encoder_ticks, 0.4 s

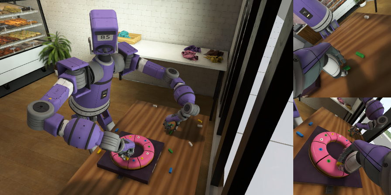R joints 110 66 -107 101 125 -54 -73, 426 -219 85, -2 3 -100, -1 100 3, 6, tips 13 36 124, 25 56 125, 5 58 125, -10 43 56. L joints 95 29 -90 66 107 -102 -131, 460 166 34, -1 0 -100, 98 20 -1, 23, tips 15 -28 125, 23 -66 126, 6 -66 125, -10 -40 66. Torso joints 460. Base. Camera 924 -733 855, -51 69 -51, 79 61 3
3300,2797,831,3195,3471,1429,1214,6,13,36,124,25,56,125,5,58,125,-10,43,56,3133,2381,1026,2795,3270,893,555,23,15,-28,125,23,-66,126,6,-66,125,-10,-40,66,460,0,0,2048

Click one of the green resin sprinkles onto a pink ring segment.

3292,2792,831,3187,3471,1434,1208,0,20,79,98,19,35,114,5,36,112,-10,43,56,3118,2375,1024,2781,3257,906,541,14,15,-33,125,23,-60,126,6,-63,126,-10,-40,67,460,0,0,2048
